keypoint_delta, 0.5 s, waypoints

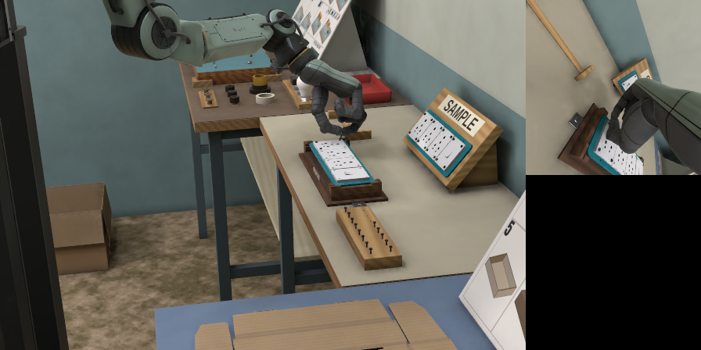R 141 570 1708, 6 90 -43, 99 0 15, 0, tips 22 48 128, 25 65 131, 8 53 85, -14 49 75. Base. Camera 619, -2 36 93, 100 4 0

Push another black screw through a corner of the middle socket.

R499506495t500502500i500498499m500500500r500500500 B500500500
